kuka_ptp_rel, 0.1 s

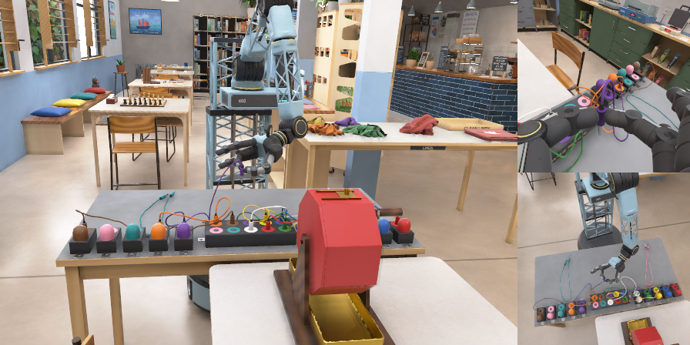R joints 5 54 8 116 67 -68 65, 736 -203 210, 43 -81 -40, -83 -53 18, 6, tips 0 -19 158, 30 96 175, 0 11 161, -30 95 176. Torso joints 641. Base. Camera 1984 -549 614, -91 29 -31, 30 95 4

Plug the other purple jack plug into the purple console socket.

PTP_REL {A1 -0.70, A2 2.39, A3 -0.32, A4 -2.52, A5 -0.92, A6 -1.45, A7 2.27}
GRIP(0.0)
